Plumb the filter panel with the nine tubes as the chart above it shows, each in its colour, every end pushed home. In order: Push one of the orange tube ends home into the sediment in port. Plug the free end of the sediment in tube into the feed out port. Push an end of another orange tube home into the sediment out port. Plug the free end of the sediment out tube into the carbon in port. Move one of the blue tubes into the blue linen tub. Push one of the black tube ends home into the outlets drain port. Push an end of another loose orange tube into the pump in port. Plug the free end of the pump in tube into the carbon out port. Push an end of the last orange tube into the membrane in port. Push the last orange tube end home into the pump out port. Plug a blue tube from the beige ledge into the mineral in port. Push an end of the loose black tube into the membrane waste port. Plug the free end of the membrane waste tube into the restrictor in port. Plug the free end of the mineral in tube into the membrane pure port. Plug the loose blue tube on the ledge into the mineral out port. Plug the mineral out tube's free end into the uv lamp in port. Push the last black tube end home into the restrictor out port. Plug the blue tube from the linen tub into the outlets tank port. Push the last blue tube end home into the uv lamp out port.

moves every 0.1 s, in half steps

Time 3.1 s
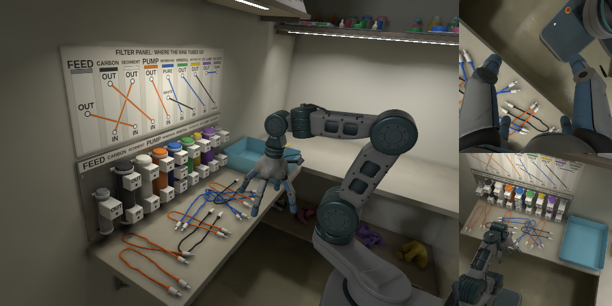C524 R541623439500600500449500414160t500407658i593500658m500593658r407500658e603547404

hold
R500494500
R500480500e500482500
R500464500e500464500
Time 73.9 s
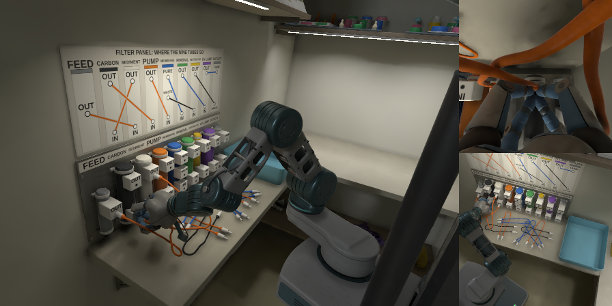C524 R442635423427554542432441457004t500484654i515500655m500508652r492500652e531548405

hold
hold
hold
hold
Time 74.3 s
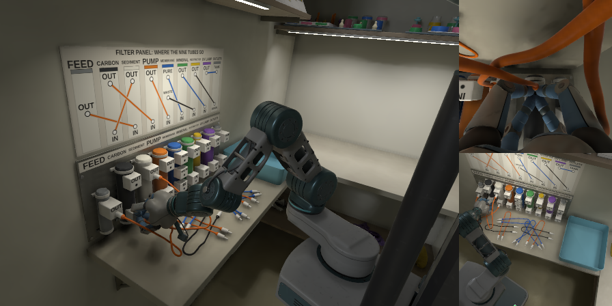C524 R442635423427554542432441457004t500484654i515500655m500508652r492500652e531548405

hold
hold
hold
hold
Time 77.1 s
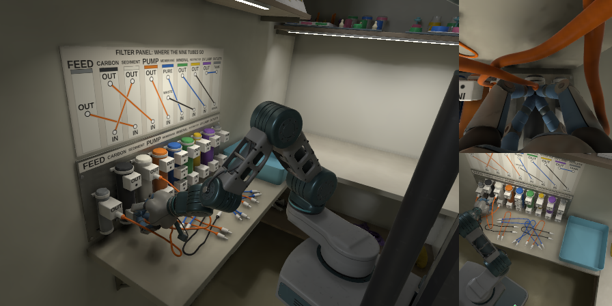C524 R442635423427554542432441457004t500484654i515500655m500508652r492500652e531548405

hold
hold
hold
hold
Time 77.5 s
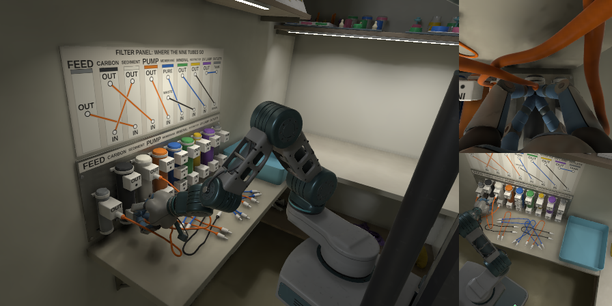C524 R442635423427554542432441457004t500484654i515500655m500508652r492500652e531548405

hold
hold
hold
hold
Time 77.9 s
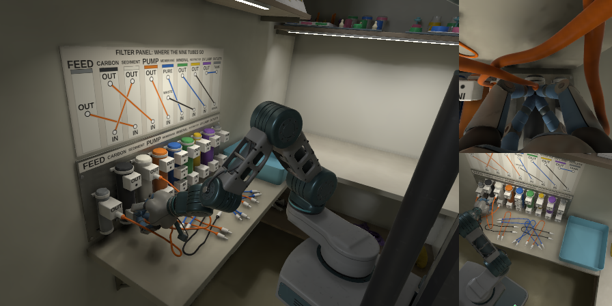C524 R442635423427554542432441457004t500484654i515500655m500508652r492500652e531548405

hold
hold
hold
hold
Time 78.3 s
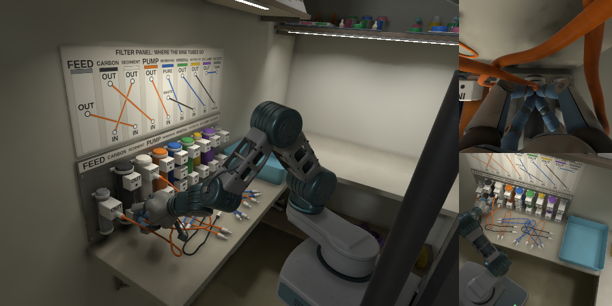C524 R442635423427554542432441457004t500484654i515500655m500508652r492500652e531548405

hold
hold
hold
hold
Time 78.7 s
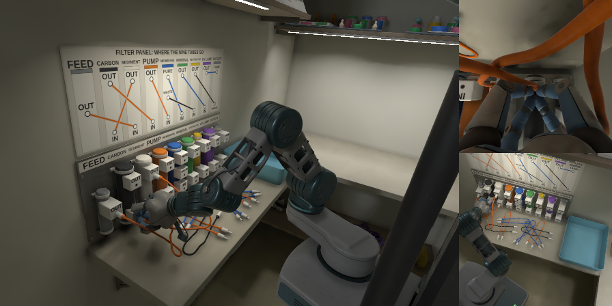C524 R442635423427554542432441457004t500484654i515500655m500508652r492500652e531548405

hold
hold
hold
hold
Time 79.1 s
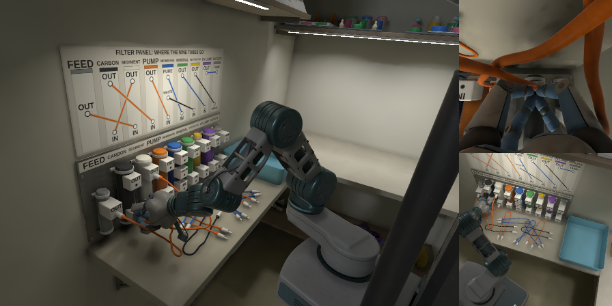C524 R442635423427554542432441457004t500484654i515500655m500508652r492500652e531548405

hold
hold
hold
hold
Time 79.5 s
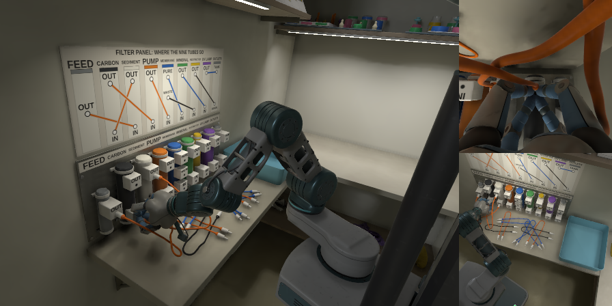C524 R442635423427554542432441457004t500484654i515500655m500508652r492500652e531548405

hold
hold
hold
hold
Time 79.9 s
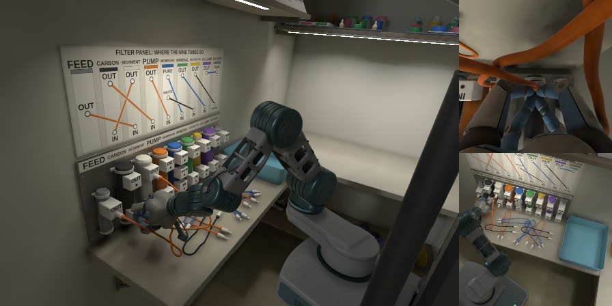C524 R442635423427554542432441457004t500484654i515500655m500508652r492500652e531548405

R489498514
R493498509499502502500
R498500506500500500500
R503500500t500531478i456500459m500463464r537500465
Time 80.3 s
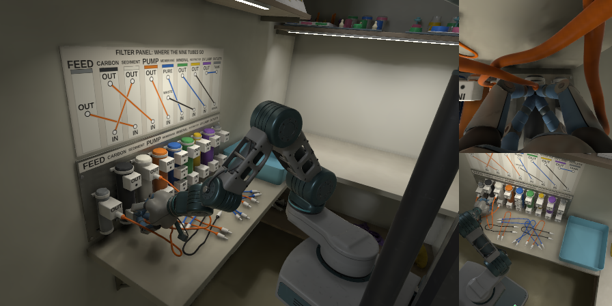C524 R442635423427554542432441456005t500484654i515500655m500508652r492500652e532548405

R506500499t500524485i465500472m500472477r528500477
R507498498t500508497i487500492m500494496r506500496
R514490495t500495502i505500501m500512504r488500504
R520480490t500493503i508500502m500514505r487500505
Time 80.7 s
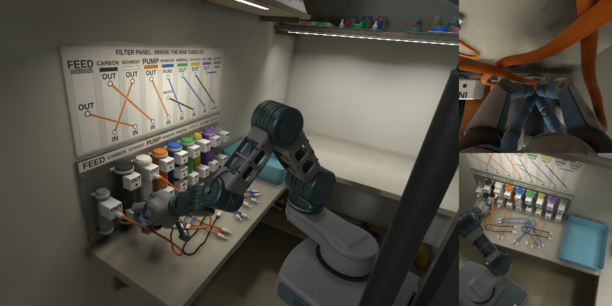C524 R444634422427554542432441457011t500483655i515500655m500513654r487500654e533547405

R529464485500500497500t500492503i509500503
R536448483t500498501i505500502m500505502r495500502
R546426480497500498500t500509496i487500494m500487494r512500494
R554410476495500496500t500504500i496500500m500497501r502500501
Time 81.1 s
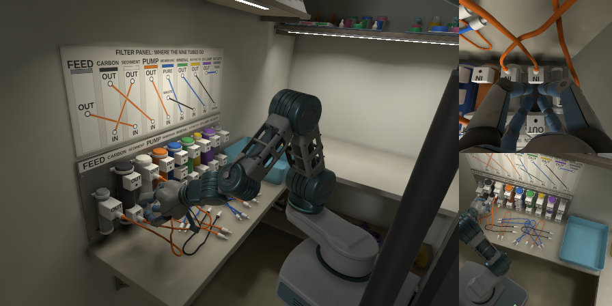C524 R452621418427555541431441457014t500482655i516500655m500515655r485500654e543540407

R558398477496500495500t500511495i482500491m500483492r517500492
R557400479499498492500t500498502i504500503m500505503r496500503
R547418488502492484500t500509495i486500492m500486492r514500492
R537442501506484476500t500495503i507500504m500507503r493500504
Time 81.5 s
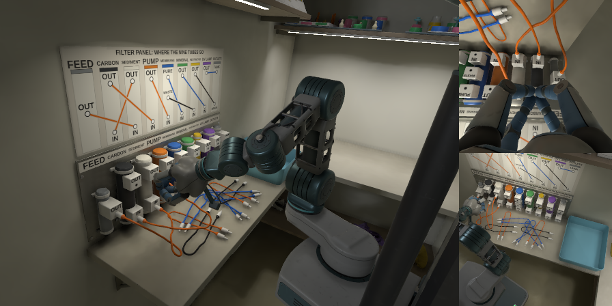C524 R463602415431561538428448454005t500487654i510500653m500511654r490500653e559532417

R525468514509474469500m500506503
R518486522511466463500t500495503
R513494525511462460500
R512496527509460462500
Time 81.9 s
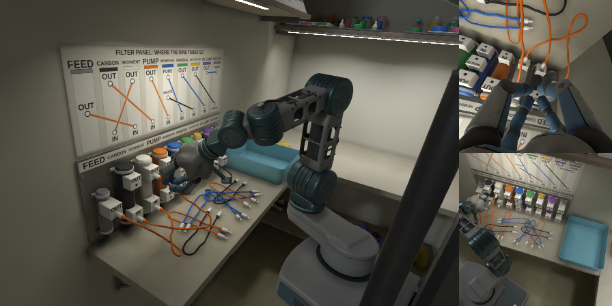C524 R468600419441576527432471433017t500482657i518500657m500518657r482500657e567531425

R512498527508456463500
R514498528504454465500
R512498527503454467500
R512498527503452470500
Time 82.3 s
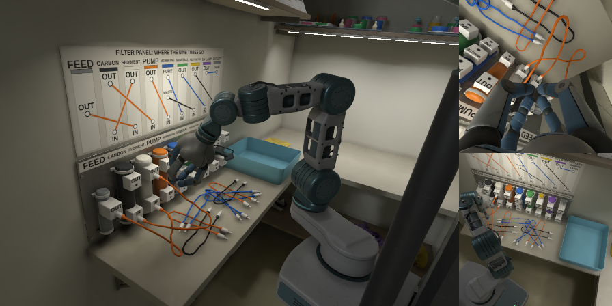C524 R471600424455589513453489413017t500482657i518500657m500518657r482500658e569531428

R512498527499452472500
R512500527498450473500
R512502527496450476500
R510510526494448478500
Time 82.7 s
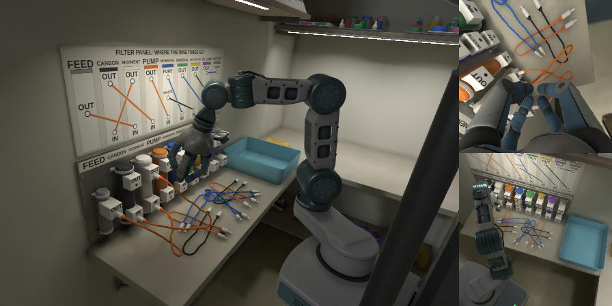C524 R474600429471596498486494401017t500482657i518500657m500518657r482500658e565532431

R513536523494448482500
R511566519494448485500
R507596511494448488500
R505616506492448491500e449532529
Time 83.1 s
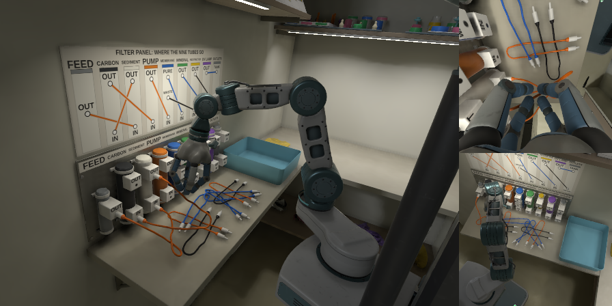C524 R476616432485598485524489403017t500482657i518500657m500518657r482500658e556535436

R506622505492450494500
R508614506492454497500
R506586502494464498500
R503558502496476499500
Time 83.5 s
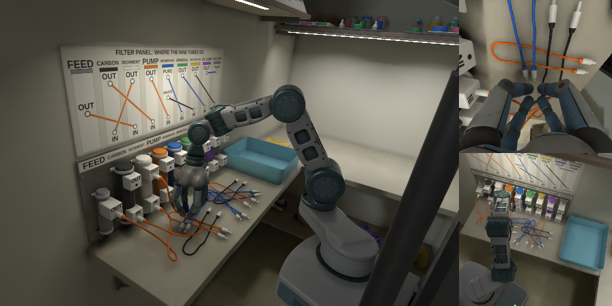C524 R477637433494597477551483416017t500482657i518500657m500518657r482500658e546542441

R503528502
R503510500
R500502497501500498500
hold
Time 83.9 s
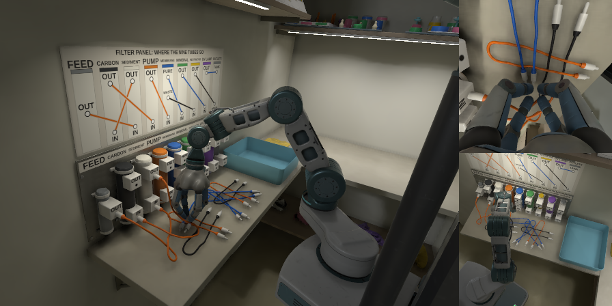C524 R478639433494597476554483417017t500482657i518500657m500518657r482500658e544544442

hold
hold
R499510502496502502500t500498500i503500500m500503500r497500499
R499522504490504503500
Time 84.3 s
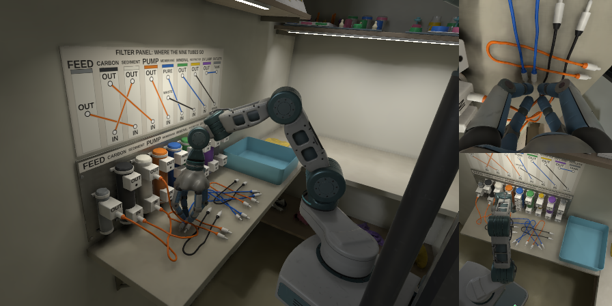C524 R478641433493596474553482418019t500481657i519500657m500519657r480500657e544544443

R502534507483506502500t500498500m500502500r497500499
R501540506480506502500r498500500
R501538506485502503500
R502530504493498502500
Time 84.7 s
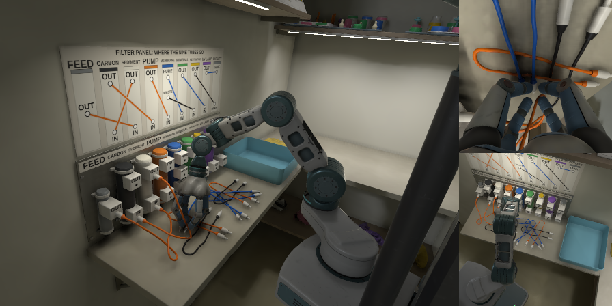C524 R478648434491593463552473419022t500480657i521500657m500520657r478500657e542548448

R506518499499492502500r501500501
R508512499500486500500
R508508499500488500500
R504508501500494500500r501500500
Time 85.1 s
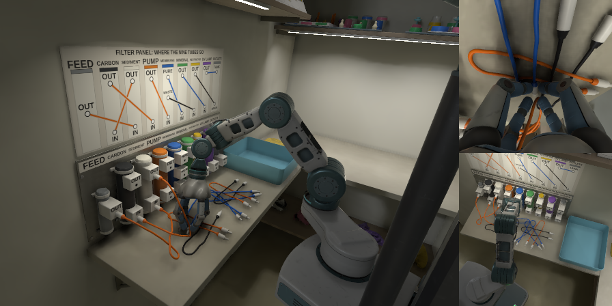C524 R479651434493592463558473423021t500480657i521500657m500520657r479500658e540550449

hold
Rt500499501
Rt500498501m500501500
hold
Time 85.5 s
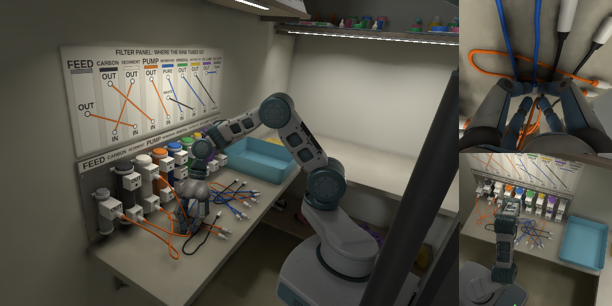C524 R479651434493592463559474423022t500480657i521500657m500521657r479500658e540550449

hold
hold
hold
hold
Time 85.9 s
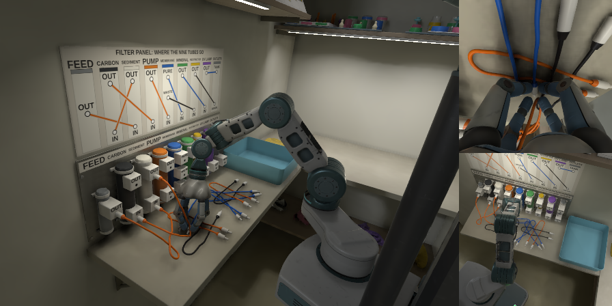C524 R479651434493592463559474423022t500479657i521500657m500521657r479500658e540550449

R503506500
R502510501i495500500m500496500r505500499
R502508501r505500500
Ri501500500m500496500
